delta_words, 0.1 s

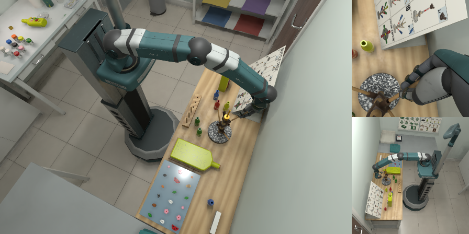R 302 939 417, -62 77 -15, 74 64 22, 0, tips 16 40 125, 21 54 125, 4 48 125. Base. Camera 1163, -5 91 40, 100 6 0

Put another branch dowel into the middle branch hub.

R left 1t499504498i499497499m500499500 B500500500
